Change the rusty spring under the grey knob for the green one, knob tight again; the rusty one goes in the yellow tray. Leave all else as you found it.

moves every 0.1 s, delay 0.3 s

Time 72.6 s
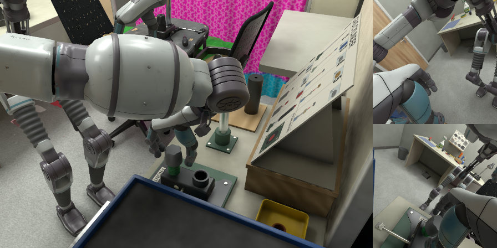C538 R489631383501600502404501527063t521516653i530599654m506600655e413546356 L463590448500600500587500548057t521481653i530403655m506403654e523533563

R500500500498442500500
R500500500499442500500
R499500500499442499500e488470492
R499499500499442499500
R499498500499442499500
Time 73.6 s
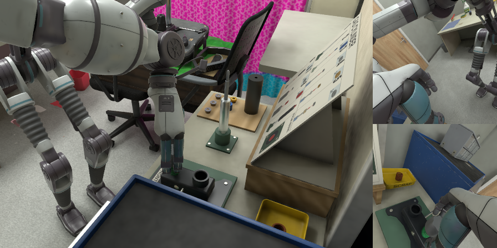C538 R489631383499600499533500406063t521516653i530599654m506600654e403522350 L463590448500600500587500548057t521481653i530403655m506403654e523533563

R499498500501443499500t500504500i500496500m500496500
R499499500501447499500t500505500m500498500
R499500499501454499500t500502500i500498500e472495490
R500500500501464499500t500503500i500497500m500496500
R500499499501479498500t500505500i500494500m500493500e493494499
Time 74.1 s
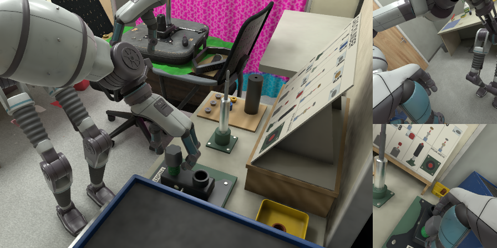C538 R489631383498600499595501468057t521520653i530596654m506597655e382513341 L463590448500600500587500548057t521481653i530403655m506403654e523534563

R500499500501491499500t500509500i500490500m500490500e495501498
Rt500510500i500489500m500489500
Rt500510500i500490500m500489500
Rt501507499i499496499m500499499
Rt501519495i499489497m500497498
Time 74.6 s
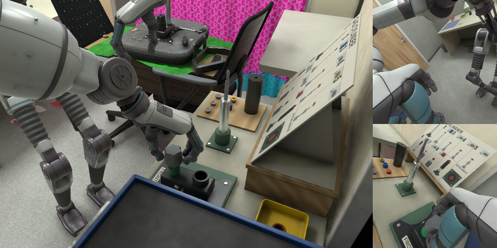C538 R489631383500600499600500503040t521527653i530588655m506587655e378512340 L463590448500600500587500548057t521481653i530403655m506403654e523533563

R500501500500503500500t503529491i499483494m500495496
R500500500500513500500t502526493i500484496e490528490
R500500499500526500500t503527492i500483495m500494497
R500499499500539500500t504528492i499482495m500493498
R501499499500548500500e521523504
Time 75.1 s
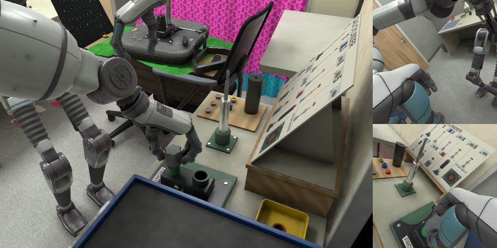C538 R488631384499600500600501495037t521529653i530586654m506586653e376516338 L463590448500600500587500548057t521481653i530403655m506403654e523533563

R501500500500553500500
R501500500499555500500e546513518
R501500499499556501500
R501500499499556502500e550511525
R501500499500556502500e546510526
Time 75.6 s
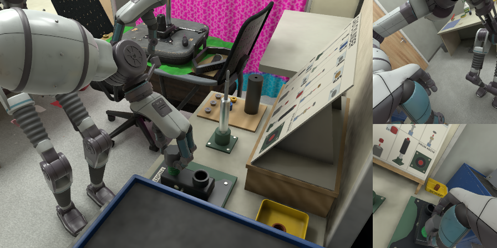C538 R489631384501600501554500416036t522529653i530587654m505585653e387530340 L463590448500600500587500548057t521481653i530403655m506403654e523534563

R500500499500556502500e542510526
R500501499500556502500e540497528
R500500499500556502500e535498526
R500500500500557502500e526508520
R500501500501557502500e520509516
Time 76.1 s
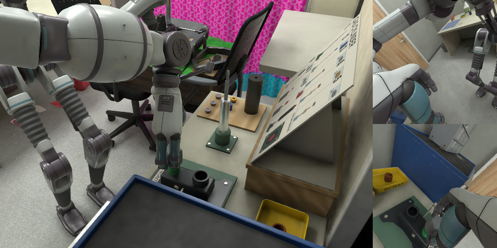C538 R489631383501600501456501410036t521529653i530586654m505584653e409534353 L463590448500600500587500548057t521481653i530403655m506403654e523533563

R500500499501556501500
R500500499501556501500t502529491m501495499e502515502
R499500500501556501500
R500500500501556500500
R500500500501556500500
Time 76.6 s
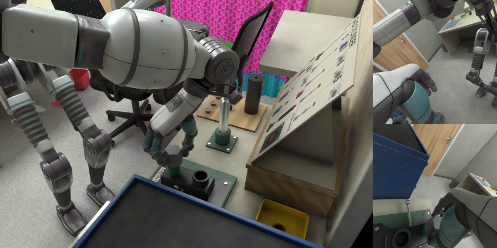C538 R489631383500600500402500481036t521529653i530586654m505585653e417540359 L463590448500600500587500548057t521481653i530403655m506403654e523533563

R499499500501556499500
R500499500501556499500
R500499500502557499500
R500499500502557499500
R500498500501557498500
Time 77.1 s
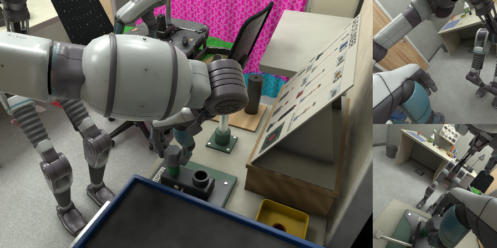C538 R488631383499600498440501580036t520530653i530587654m506585654e407548351 L463590448500600500587500548057t521481653i530403655m506403654e523533563

R501498500501557498500
R501498500501555498500t503521494i499486496m500495498
R501498500501545498500t501507499i500495499m500498500
R501498500501533498500t500499500i500501500m500501500
R502497500501518498500
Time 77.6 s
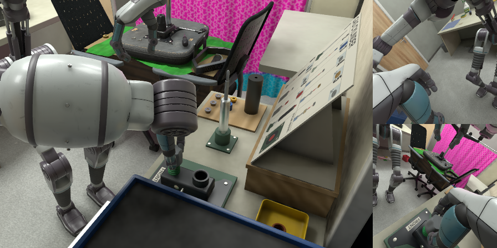C538 R488632383498600499535501594036t520530653i530587654m505586654e381547338 L463590448500600500587500548057t521481653i530403655m506403654e523534563

R501498499500505498500m500501500
R501500499500493499500t500500499i500501500m500501500
R501501500500485499500t500498500i500503500m500503500
R501501500500472500500t500493500i500507500m500507500
R500501500499460500500t500489500i500510500m500510500
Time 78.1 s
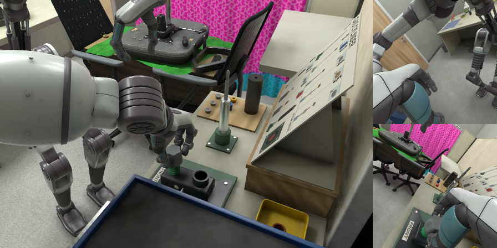C538 R488631383500600500552500586041t520527653i530590654m505587654e374544335 L463590448500600500587500548057t521481653i530403655m506403654e523533563

R501501500499451500500t501490500i500509500m500510500e547508520
R501501501499445500500t501494500i500504500
R501500501499443501500
R500501501499442501500
R501501501499442501500t500501500
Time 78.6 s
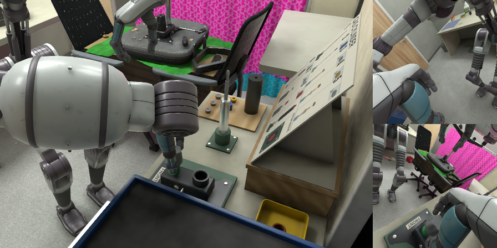C538 R489631383502600500481500598063t521516653i530600654m505599654e392550343 L463590448500600500587500548057t521481653i530403655m506403654e523533563

R500501501498443501500e540488527
R500500501497443500500
R500499500497442500500
R500500500498442500500
R500500500498442500500e509477507
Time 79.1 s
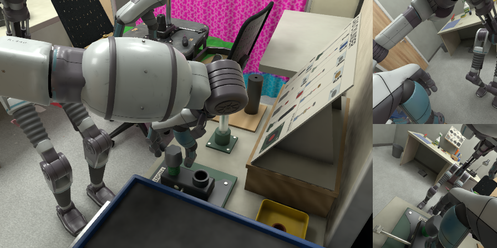C538 R489632383501600501406501534063t521516653i530600654m505600654e413547356 L463590448500600500587500548057t521481653i530403655m506403654e523533563

R500500500498443500500
R500499500498443500500
R500499500498442499500e491472494
R499499500499442499500
R499499500499442499500
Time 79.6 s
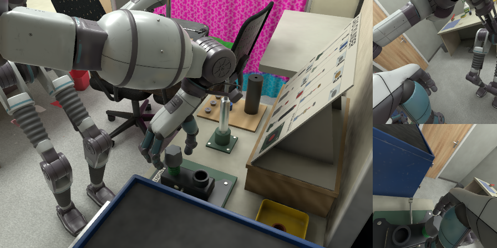C538 R489632383500600501423501436063t521517653i530600654m505600654e416536358 L463590448500600500587500548057t521481653i530403655m506403654e523534563

R499500500499442499500e471474482
R500500500500443499500
R499499500500443499500t500502500i500498500m500499500e460477478
R499499500500442498500t500503500m501500500
R499499500501442498500t501508500i499495500m500498500
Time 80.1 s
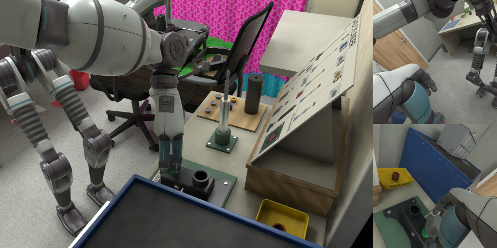C538 R489632383499600500527500404063t521517653i530600654m505600654e404523351 L463590448500600500587500548057t521481653i530403655m506403654e523534563

R499498500501443499500t500502500i500498500e453487480
R498499500501445499500t500502500i500498500m500499500
R499499500501452499500t500499500e469493489
R499501500501461499500t500503500i500496500m500497500
R500500500502475499500t500507500i500492500m500493500e492492499
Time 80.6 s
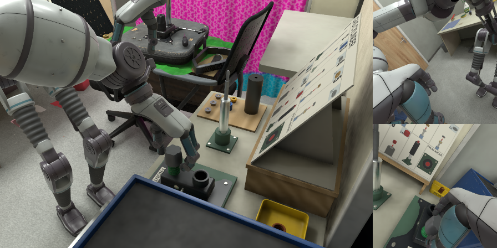C538 R489631383499600499593501463056t522521653i530596654m506598654e383514341 L463590447500600500587500548057t521481653i530403655m506403654e523533563

R501499499502488499500t500510500i500490500m500490500
R500500499501496499500t500510500i500489500m500489500
Rt499497500i500495500m500489500
R500500500t500505499i500496499m500501500
Rt501518496i499488497m500500499
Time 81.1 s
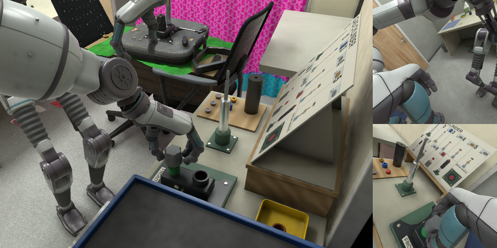C538 R489631383500600500600500503039t522527653i530587655m506587654e378512340 L463590448500600500587500548057t521481653i530403655m506403654e523533563

R499500500500501500500t502531491i499481494m500497497e497504498
R500500500500510500500t502531491i499481494m500493497e492524492
R500500499500522501500t503532491i499478494m500491498e490536489 Le500500500
R500499499500536500500
R501500499500547500500i499477493e519526503
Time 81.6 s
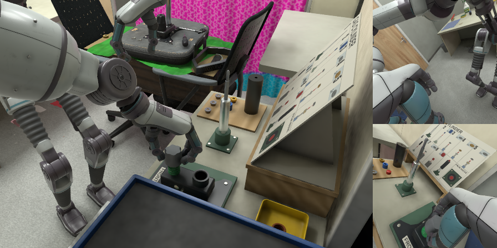C538 R488632384500600500600500497036t521529652i530586654m506586653e376516338 L463590448500600500587500548057t521481653i530403655m506403654e523534563

R501500499500554500500
R501500499499556501500
R500500499499556501500e547513520
R500500499499556501500
R500501499500556501500e547509526
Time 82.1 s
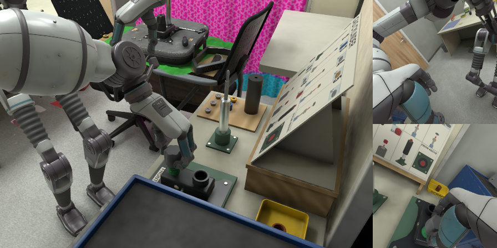C538 R489631383500600501565501424036t522529653i530586654m505584653e386530340 L463590448500600500587500548057t521481653i530403655m506403654e523534563

R500500500500556502500e543509526
R500501500500556502500e542496529
R500501500500556502500e537499527
R500501500500556502500e526508520
R499501500501556502500e520508516
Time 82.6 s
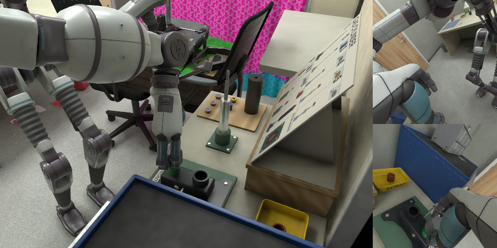C538 R489631383501600501469501405036t522529653i530586654m505584653e408534352 L463590448500600500587500548057t521481653i530403655m506403654e523533563

R500501500501556501500
R500500500501556501500e505515504
R500500500501556501500
R500500500501556500500
R500500500501556500500
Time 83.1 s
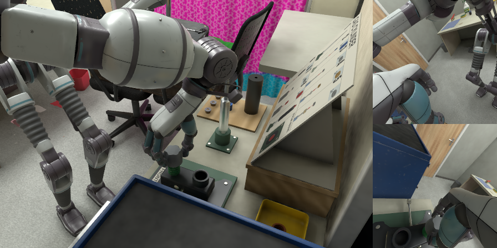C538 R489631383500600500401500488036t521529653i530586654m505584654e417539359 L463590448500600500587500548057t521481653i530403655m506403654e523533563

R500500500501556500500e475512481
R500500500501556500500
R501499500501556500500e459513473
R501499499501556499500
R501499499501556499500
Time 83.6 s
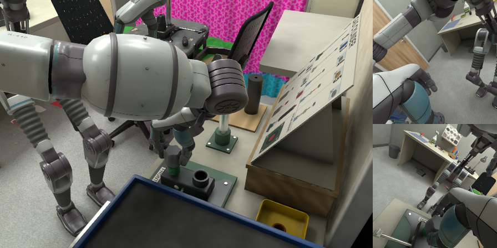C538 R488632383500600499430500572036t521529653i530586654m505584654e407547352 L463590448500600500587500548057t521481653i530403655m506403654e523533563

R501498499501556499500
R501498499501555498500t502527492i500481495m501494498
R501498499501547498500t501512497i500492498m500498499
R501498499501536498500t499500500i499500500m500501500e468483488
R501498499501520498500t500499500i499501500
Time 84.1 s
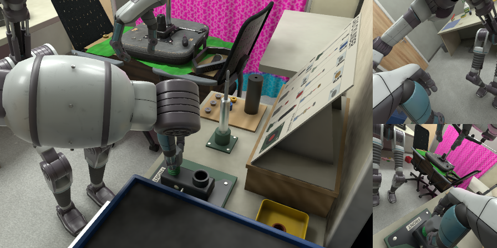C538 R488632384498600499524501597036t522529653i530586654m505584654e382548338 L463590448500600500587500549057t521481653i530403655m506403654e523533563

hold
R500500500500495499500t500499500i500500499m500501500
R500501500499487499500t500499500i500501500m500502500
R500501500499474500500t500494500i500505500m500506500
R500501500499462500500t500491500i500510500m500509501
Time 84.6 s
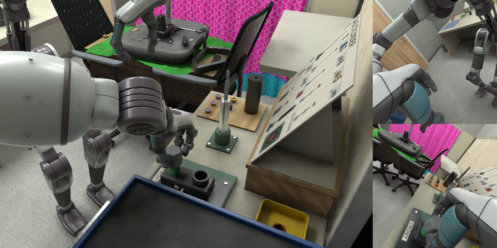C538 R488631383500600500551500586041t522526653i530589654m505586654e374544335 L463590448500600500587500549057t521481653i530403655m506403654e523533563

R501501500500452500500t500490500i500513500m501512501
R501502500499446501500t500494500i500507500
R501501501499443501500i500502500
R501501502499442501500i500498500e552495530
R500501501498442501500
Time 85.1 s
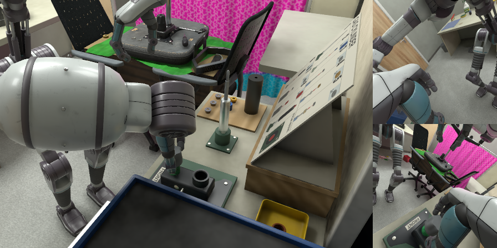C538 R489632383501600500475500597064t522516653i530601655m506599655e391551342 L463590448500600500587500548057t521481653i530403655m506403654e523533563

R500500500498442500500
R500499500498443500500
R500500501497443501500e526482520
R500500501497442500500
R500499500498442500500
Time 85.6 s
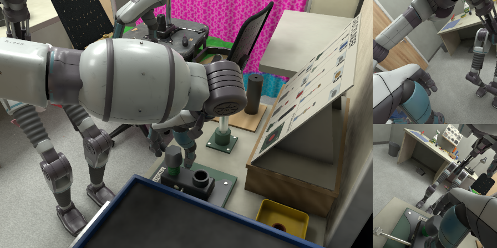C538 R489632383501600502404501528064t522516653i530600655m506600655e412548355 L463590448500600500587500548057t521481653i530403655m506403654e523533563

R499500500498442500500
R500500500498442500500e498473499
R500500500498442499500
R500499500498443499500
R499499500499443499500e479473486
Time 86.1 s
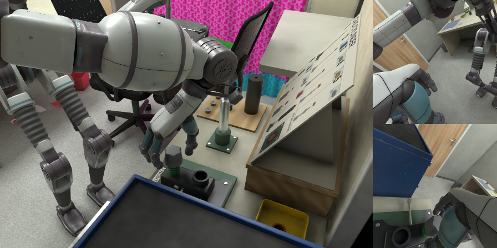C538 R489632383500600501428501431064t522516653i530600655m506600655e416537358 L463590448500600500587500548057t521481653i530403655m506403654e523533563

R499499500499442499500
R499499499500442499500
R499499500500442499500t500501500i500499500m500499500e460477478
R499499500500443498500t500503500
R499499500500443498500t500507500i500496500m500497500e452484477
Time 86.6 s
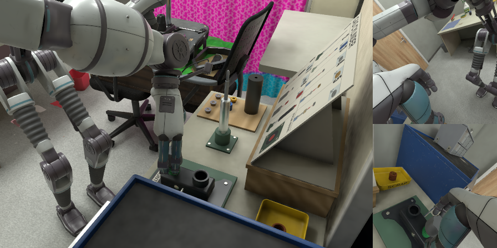C538 R489632383499600500523500403064t522516653i530600655m506600655e404524351 L463590448500600500587500548057t521481653i530403655m506403654e523534563

R498500500501443499500t500502500i500498500
R499499500501444499500t500502500e459484485
R499499500501451499500t500499500i500499500e467493488
R499499500501459499500t500503500i500496500m500496500e473502489
R500499500502471499500t500507500i500492500m500493500e481509491
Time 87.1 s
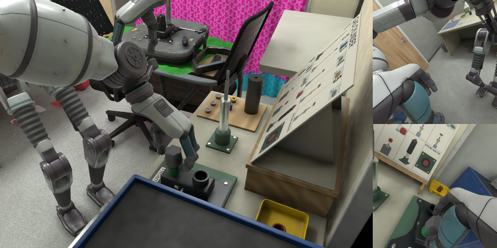C538 R489632383499600499591501460057t522520653i530597655m506597655e384515341 L463590448500600500587500549057t521481653i530403655m506403654e523533563

R500500499502485499500t500510500i500490500m500490500
R500500499501495499500t500511500i500489500m500489500e494505497
Rt499502500i500494500m500493500
R500500500t499497500i500500499m500494500
Rt500510498i500491498m500497499
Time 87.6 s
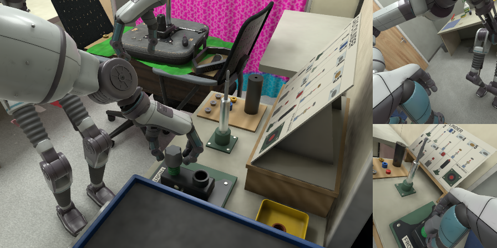C538 R489632383500600500600500503040t522527654i530588655m506587655e376516338 L463590448500600500587500548057t521481653i530403655m506403654e523533563

Rt502524494i500484496m500494497
R499500500500507500500t503535490i499478494m500491496
R499500500500518500500t502529492i499482495m500492497
R500500500500531500500t503529492i499480495m500491497
R500500500500542500500t503530491i499479494e515522502
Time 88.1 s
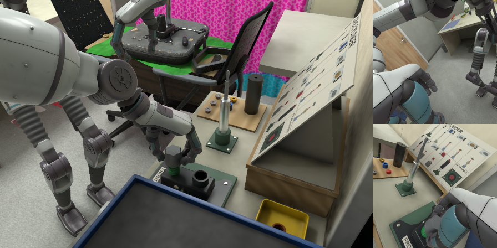C538 R488632383500600500600500495036t521529653i530586655m506584654e375518337 L463590448500600500587500548057t521481653i530403655m506403654e523533563

R500500499500549500500t504533490i499477493m501490496
R501500500500552501500e538514513
R501500500500554501500
R500500500499554501500
R500500500499553502500e547515524
